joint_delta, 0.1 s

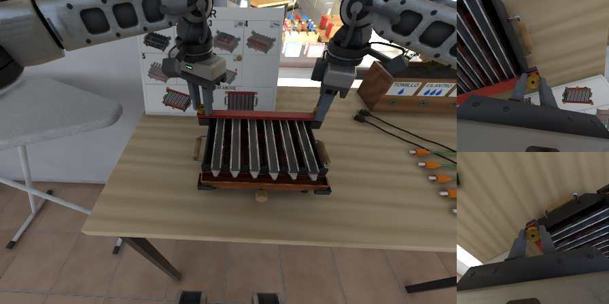R joints 89 40 -81 87 -91 98 156, 501 -208 123, 0 0 -100, -94 34 0, 27. L joints 96 20 -91 77 -84 92 -156, 508 72 125, 0 0 -100, 55 83 0, 25. Torso joints 357. Base. Head 1 49. Camera 118 2 407, 66 1 -75, 2 -100 0

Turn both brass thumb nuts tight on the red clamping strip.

R501500500499500501500510 L501501500502501501502511 B500500500 E500500
